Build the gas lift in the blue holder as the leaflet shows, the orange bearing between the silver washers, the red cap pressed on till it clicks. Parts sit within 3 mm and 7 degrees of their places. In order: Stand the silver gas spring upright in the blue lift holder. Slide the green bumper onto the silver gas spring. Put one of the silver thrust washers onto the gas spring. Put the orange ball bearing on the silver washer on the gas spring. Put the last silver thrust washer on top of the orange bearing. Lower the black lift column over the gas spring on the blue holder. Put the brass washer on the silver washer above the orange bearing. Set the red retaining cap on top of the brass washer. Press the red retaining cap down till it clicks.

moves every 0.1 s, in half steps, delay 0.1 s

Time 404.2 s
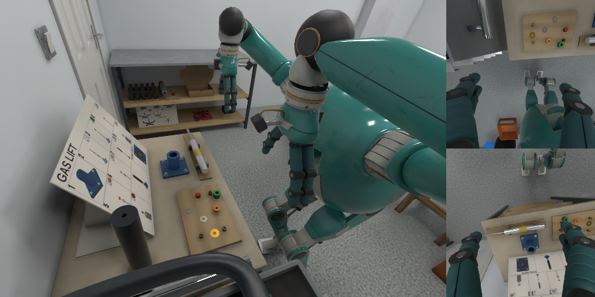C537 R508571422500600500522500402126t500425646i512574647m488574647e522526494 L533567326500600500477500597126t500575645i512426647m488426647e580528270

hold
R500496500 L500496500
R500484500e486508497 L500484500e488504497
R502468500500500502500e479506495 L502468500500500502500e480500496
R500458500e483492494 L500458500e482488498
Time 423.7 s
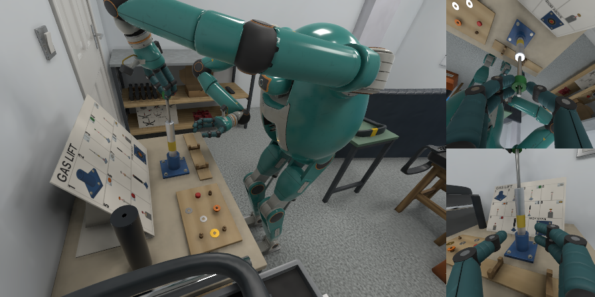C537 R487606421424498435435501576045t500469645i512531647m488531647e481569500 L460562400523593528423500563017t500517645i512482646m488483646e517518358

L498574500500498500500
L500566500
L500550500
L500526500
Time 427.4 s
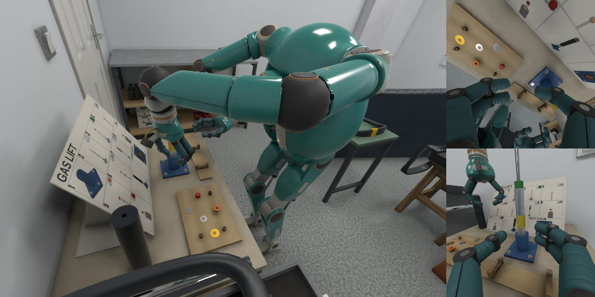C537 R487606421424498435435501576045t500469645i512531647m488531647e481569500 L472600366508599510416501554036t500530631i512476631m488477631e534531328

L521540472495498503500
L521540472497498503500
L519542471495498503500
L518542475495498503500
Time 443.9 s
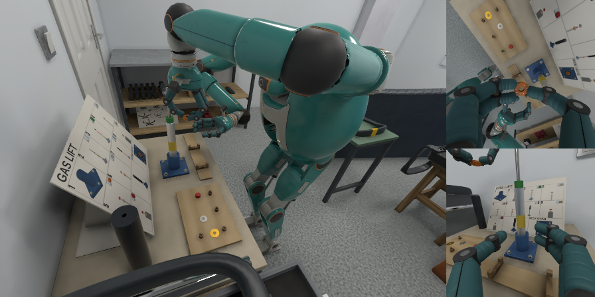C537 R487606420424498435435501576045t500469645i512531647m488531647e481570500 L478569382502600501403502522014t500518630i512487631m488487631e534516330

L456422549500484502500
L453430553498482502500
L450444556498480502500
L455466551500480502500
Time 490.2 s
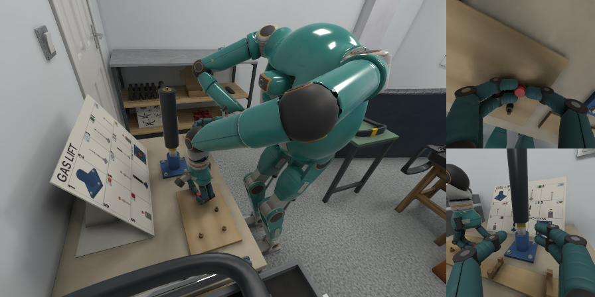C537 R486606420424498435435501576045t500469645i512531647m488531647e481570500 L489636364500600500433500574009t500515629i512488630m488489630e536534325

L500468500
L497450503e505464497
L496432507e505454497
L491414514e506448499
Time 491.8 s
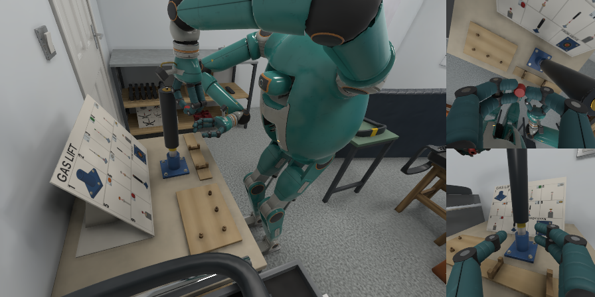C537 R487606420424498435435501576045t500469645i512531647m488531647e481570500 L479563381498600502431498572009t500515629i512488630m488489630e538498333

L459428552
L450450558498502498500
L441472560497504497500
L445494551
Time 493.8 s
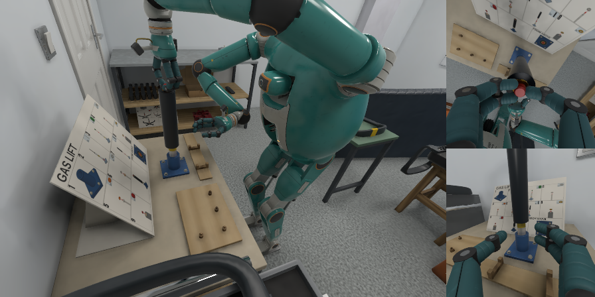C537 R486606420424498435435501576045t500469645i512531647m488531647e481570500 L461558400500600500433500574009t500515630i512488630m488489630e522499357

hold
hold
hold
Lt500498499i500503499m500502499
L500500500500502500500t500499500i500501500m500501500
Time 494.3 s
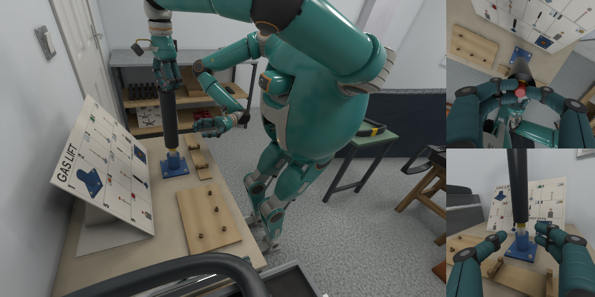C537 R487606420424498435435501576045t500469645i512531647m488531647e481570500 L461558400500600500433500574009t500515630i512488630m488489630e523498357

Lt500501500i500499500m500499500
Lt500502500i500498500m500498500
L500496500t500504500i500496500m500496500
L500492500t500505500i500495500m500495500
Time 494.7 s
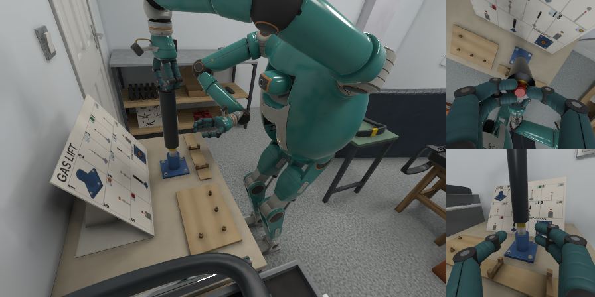C537 R487606420424498435435501576045t500469645i512531647m488531647e481570500 L461558400500600500433500575012t500517630i512487630m488488630e523498357

L500484500i500494500m500493500
L500482500
L506484493
L513490489
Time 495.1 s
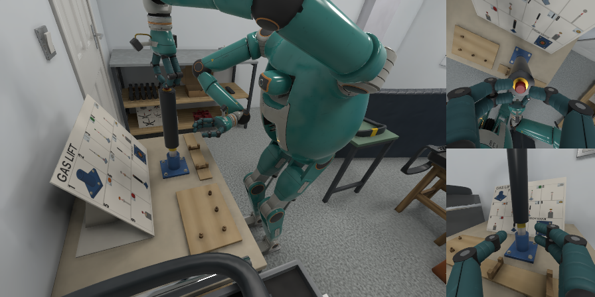C537 R487606420424498435435501576045t500469645i512531647m488531647e481569500 L461555400500600500433500575023t500521630i512481630m488481630e523497358

L513496487
L511504488
L506510491500498500500
L503514497
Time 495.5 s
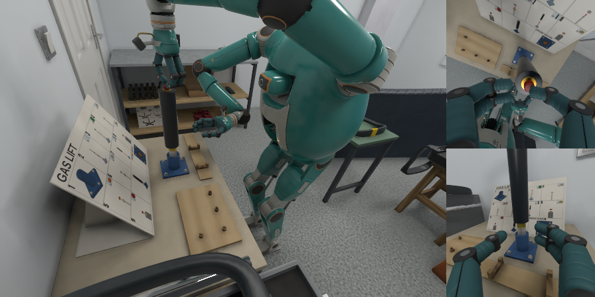C537 R487606420424498435435501576045t500469645i512531647m488531647e481569500 L464555397500600500433500575024t500521630i512480630m488480630e525496354

L500516500
L500520500
L500518498
hold
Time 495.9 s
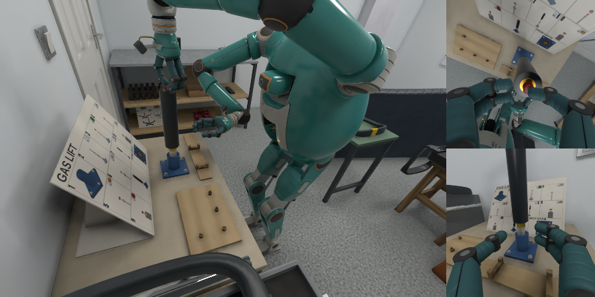C537 R487606421424498435435501576045t500469645i512531647m488531647e481569500 L464556397499600500433499574022t500519627i512480630m488480630e525497353

L500514498t500503504
Lt500504505
hold
L500506498t500505506
L500496498t500505506
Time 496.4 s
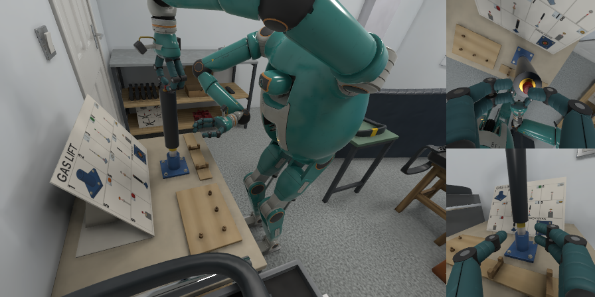C537 R487606421424498435435501576045t500469645i512531647m488531647e481570500 L464556397499600501433499574022t500519627i512480630m488480630e525497353

L498492502t500505506
L492492506
L489496514
L486502517t500500499
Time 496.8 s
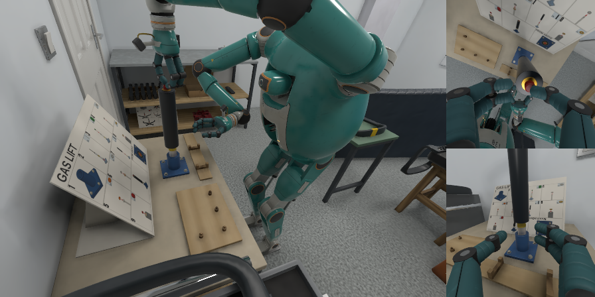C537 R487606420424498435435501576045t500469645i512531647m488531647e481570500 L463555398500600500433500574026t500523633i512480630m488480630e525496354

L489510512t500498497
L495518505t500495496i500501500m500501500
L498516500t500493497i500505500m500504500
L500512498
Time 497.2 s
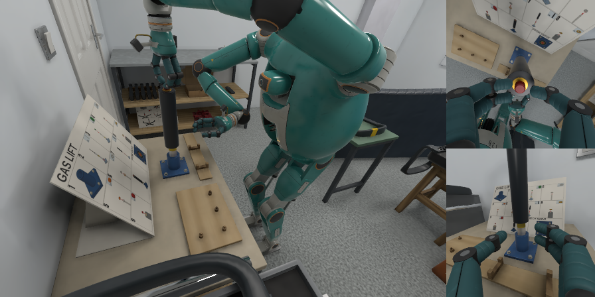C537 R486606420424498435435501576045t500469645i512531647m488531647e481569500 L461556400500600500433500574025t500522631i512480630m488480630e523498358

Lt500496500i500505501m500504501
L500504500i500505500m500504500
Lt500498500i500505500m500505500
L500500500500502500500t500497500i500505500m500505500
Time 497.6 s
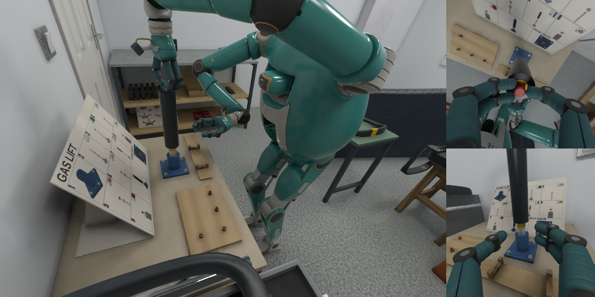C537 R486606420424498435435501576045t500469645i512531647m488531647e481569500 L461558400500600500433500574014t500516630i512486631m488485631e523498357

Lt500501500i500505500m500505500
Lt500500499i500501499m500500499
Lt500497498i500501499m500501499
L500496500t500495497i500501498m500501498
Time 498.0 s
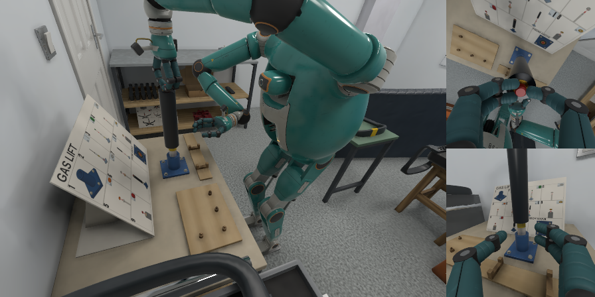C537 R487606420424498435435501576045t500469645i512531647m488531647e481569500 L461558400500600500433500575011t500517630i512490631m488488631e523499357

L500494500500498500500m500502499
L500492500t500496498i500504498m500504498
hold
hold
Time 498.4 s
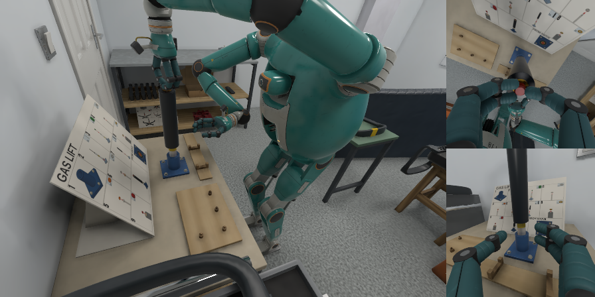C537 R486606420424498435435501576045t500469645i512531647m488531647e481569500 L461557400500600500433500574009t500515629i512490631m488487631e523498357

L500494500
L500492500m500505498
Lt500497499
Li500505497
Lt500496499m500506496
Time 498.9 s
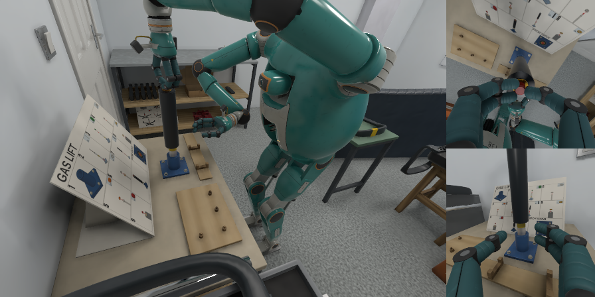C537 R486606420424498435435501576045t500469645i512531647m488531647e481569500 L461557400500600500433500574008t500514629i512490631m488488632e523498357

hold
Lt500497499i500504498m500504497
L500498500t500499500i500501500m500502499
L500500500t500501500i500499500m500499500
L500498500t500503500i500498500m500498500
L502492500t500504499i500496499m500496499
L504472499t500505500i500495500m500495500
L512454492t500511500i500487500m500488499
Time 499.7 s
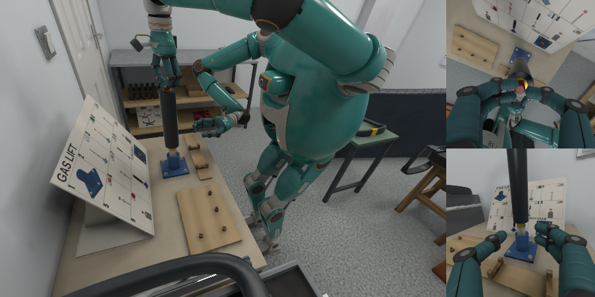C537 R486606420424498435435501576045t500469645i512531647m488531647e481569500 L461556400500600500433500574012t500516629i512488631m488486633e523497358

L535456473t500512501i500485499m500487498
L560472454t500509501
L566490443m500495499e554478426
L562502442i500498500e553488430
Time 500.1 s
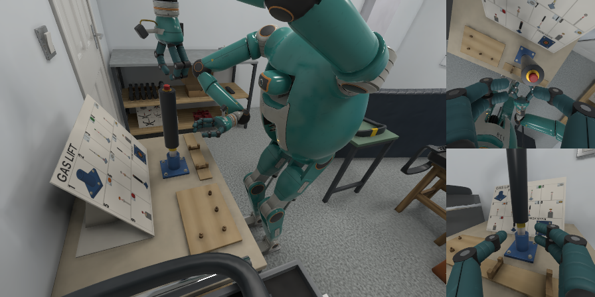C537 R486606421424498435435501576045t500469645i512531647m488531647e481569500 L468547395500600500433500574037t500528630i512474630m488473631e529492350

L552504452t500500499e543496444
L538502468e533496462
L520502484
hold
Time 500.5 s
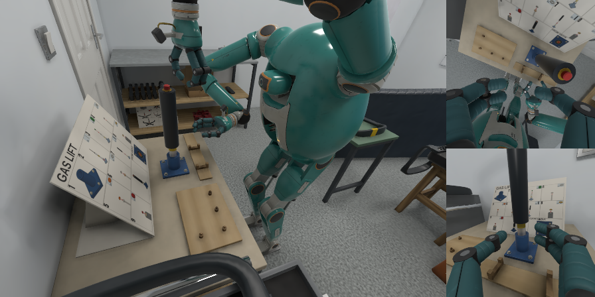C537 R486606420424498435435501576045t500469645i512531647m488531647e481569500 L480547384499600500433500574040t500529629i512472630m488472631e539490337

L500496500
hold
L500500500
hold
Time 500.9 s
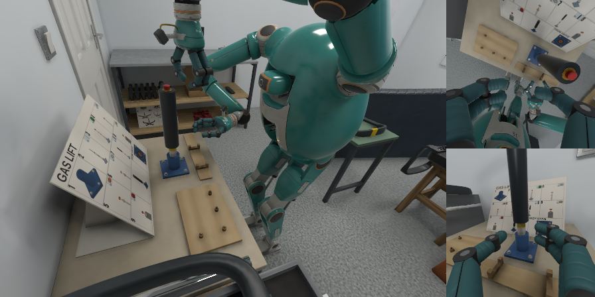C537 R486606420424498435435501576045t500469645i512531647m488531647e481569500 L481547383500600500433500574040t500529629i512472630m488472631e540490337

hold
hold
hold
hold
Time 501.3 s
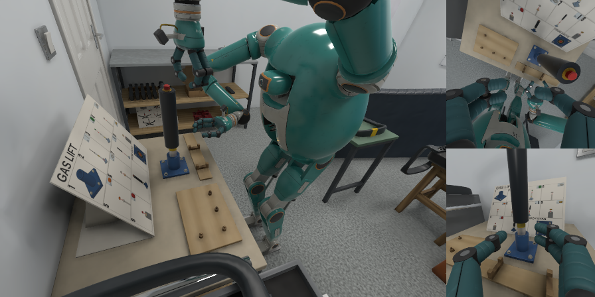C537 R486606420424498435435501576045t500469645i512531647m488531647e481569500 L481547383500600500433500574040t500529629i512472630m488472631e540490337

hold
hold
hold
hold
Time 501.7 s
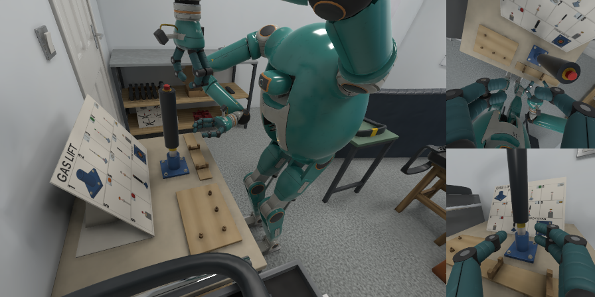C537 R487606420424498435435501576045t500469645i512531647m488531647e481569500 L481547383500600500433500574040t500529629i512472630m488472631e540490337

done
